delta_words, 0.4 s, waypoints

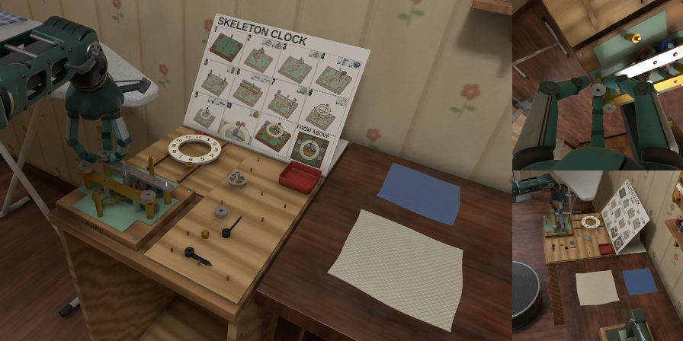R -253 424 617, 0 100 3, 11 3 -99, 30, tips 0 -24 153, 20 11 152, -20 12 153. Base. Camera 1263, 5 58 81, 100 -9 0

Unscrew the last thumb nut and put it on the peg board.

R near 1 ccw 3 close 24t500508500i493496501m506496500 B500500500
